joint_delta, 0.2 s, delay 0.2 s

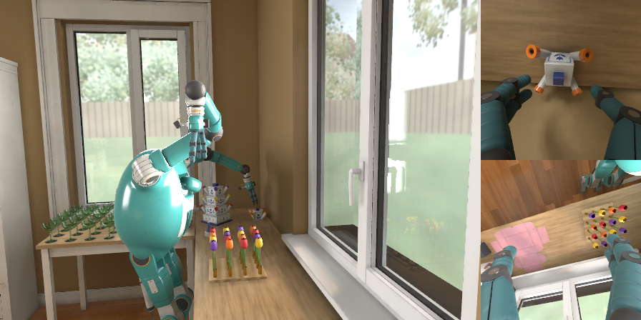R joints 128 9 78 101 55 116 -7, 288 -418 557, 0 0 -100, 0 100 0, 126, tips 0 -75 146, 12 74 147, -12 74 147. L joints 52 92 -75 67 -69 49 86, 425 666 138, 25 5 -97, -23 97 -1, 85, tips 0 52 145, 12 -51 147, -12 -51 147. Torso joints 486. Base. Camera 553 -1523 656, -10 99 -10, 100 10 -2

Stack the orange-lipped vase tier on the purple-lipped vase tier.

R500500500500500500501500 L493470499471499489493501t500500500i500500500m500500500 B500500500
